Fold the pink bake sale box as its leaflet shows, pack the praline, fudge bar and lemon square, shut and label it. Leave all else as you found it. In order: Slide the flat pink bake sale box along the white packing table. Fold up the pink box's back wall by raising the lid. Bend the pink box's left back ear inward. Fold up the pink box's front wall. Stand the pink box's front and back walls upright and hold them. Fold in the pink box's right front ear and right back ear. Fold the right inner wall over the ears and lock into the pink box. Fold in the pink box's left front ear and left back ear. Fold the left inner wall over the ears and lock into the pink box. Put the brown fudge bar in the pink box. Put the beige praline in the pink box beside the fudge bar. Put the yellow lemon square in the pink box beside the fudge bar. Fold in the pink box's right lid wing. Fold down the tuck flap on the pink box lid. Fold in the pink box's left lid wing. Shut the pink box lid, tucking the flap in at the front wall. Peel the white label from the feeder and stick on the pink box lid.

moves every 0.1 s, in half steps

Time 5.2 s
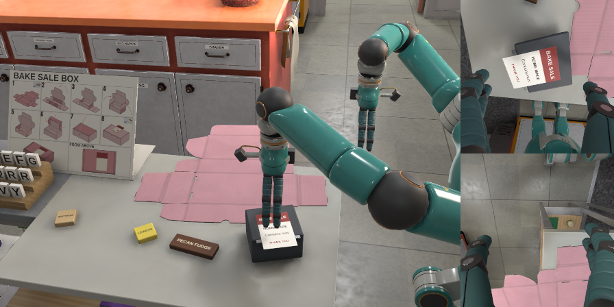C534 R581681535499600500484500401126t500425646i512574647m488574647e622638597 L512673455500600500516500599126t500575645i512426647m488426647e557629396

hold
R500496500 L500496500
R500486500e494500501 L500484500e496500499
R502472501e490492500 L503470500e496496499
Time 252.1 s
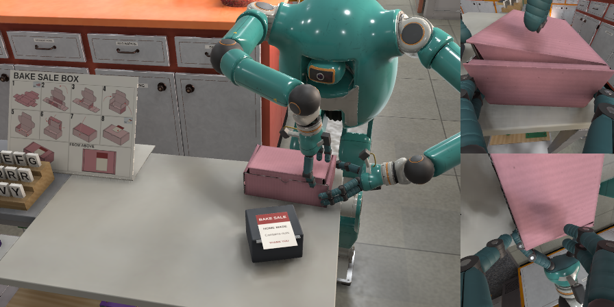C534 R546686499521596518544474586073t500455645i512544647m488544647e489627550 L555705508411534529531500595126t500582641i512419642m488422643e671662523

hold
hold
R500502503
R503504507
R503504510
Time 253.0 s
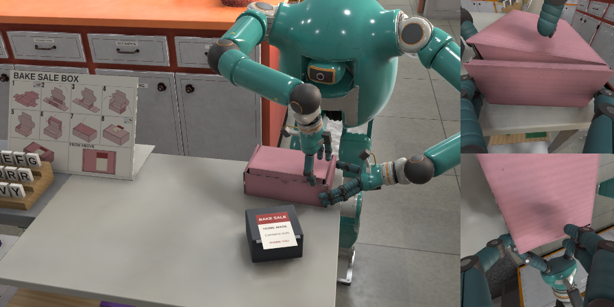C534 R547687502521596518544474586073t500455645i512544647m488544647e487628551 L555705508411534529531500595126t500582641i512419642m488422643e671662523

R501500508 Li500508503
R503500510
R503500510
R503502507
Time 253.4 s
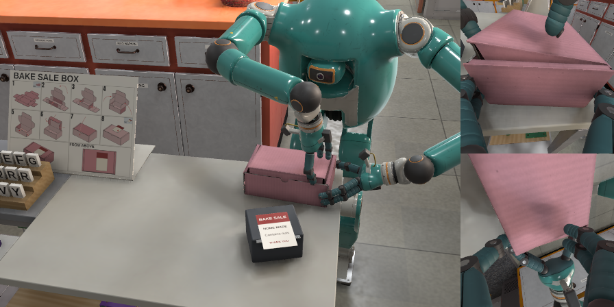C534 R548687504521596517544475586075t500452645i512544647m488544647e486628551 L555705508411534529531500595126t500582641i512420642m488422643e671662523

R502502504t500503500
hold
Rt500504500
Rt500505500
R500498503
R502492504t500505500
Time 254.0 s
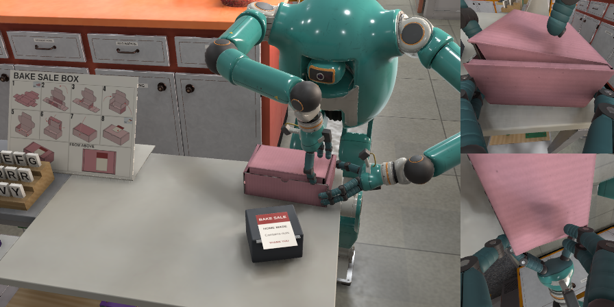C534 R548687504521596517544475586075t500452645i512544647m488544647e486628551 L555705508411534529531500595126t500583641i512420642m488422644e671662523

R502484504t500506501
R504478505
R503476507t500506500
R503476507t500506500
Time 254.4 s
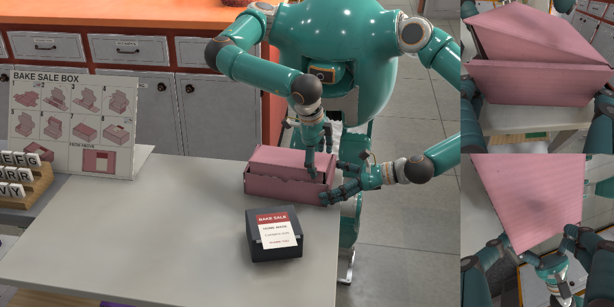C534 R548682505521596517544475586074t500453646i512544647m488544647e485626551 L555705508411534529531500595126t500583641i512420642m488422644e671662523

R504476508t500507500e499480502 Lt500484507i500506503
R504476508
R503482507
R503490507
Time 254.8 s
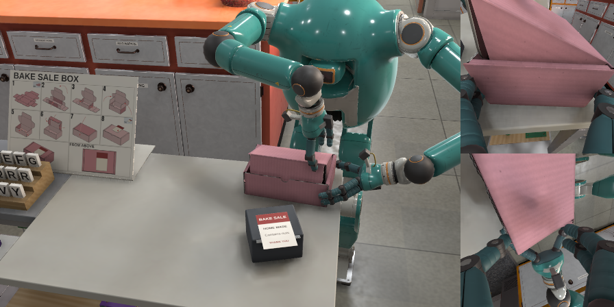C534 R548678506521596517544475586073t500455646i512544647m488544647e485622552 L555705508411534529531500595126t500583641i512420642m488422644e671662523

R502494504t500505499
hold
hold
hold
R504496505
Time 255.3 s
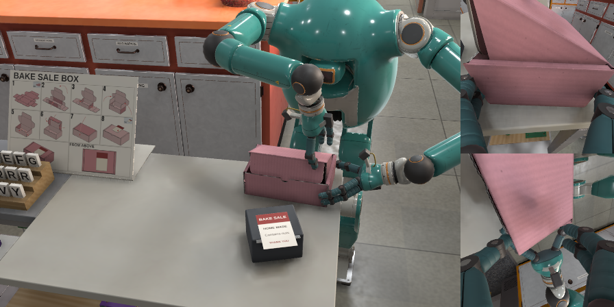C534 R548677506521596517544475586071t500456645i512544647m488544647e485622552 L555705508411534529531500595126t500583641i512420642m488422644e671662523

R504490508
R505482511t500503500
R505476514
R507470517
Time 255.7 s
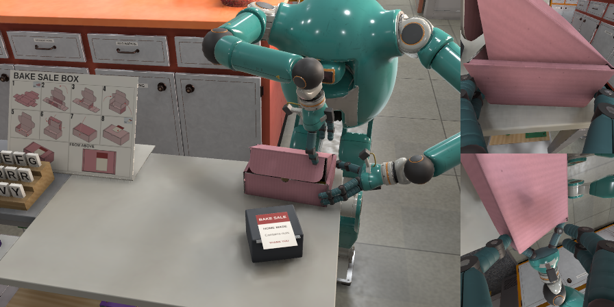C534 R549673508521596517544475586073t500454645i512544647m488544647e484620552 L555705508411534529531500595126t500583640i512420642m488422644e671662523

R509468521 Lt500483507i500505502
R512464528t500505501
R513462534
R514460539
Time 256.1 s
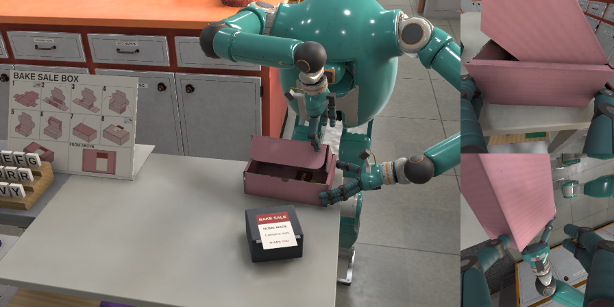C534 R550665512521596517544476586074t500453646i512544647m488544647e483616554 L555705508411534529531500595126t500583640i512420642m488422644e671662523

R516462543e490474510
R518468547t500507500e494472508
R518472550
R519478553
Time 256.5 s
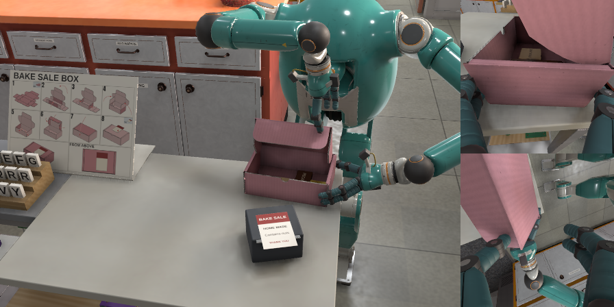C534 R553658522521596517544476586074t500454646i512544647m488544647e480610556 L555705508411534530531500595126t500583640i512420642m488422644e671663523

R519480553
R520486554t500506500
R522492555
R520498554e495488506
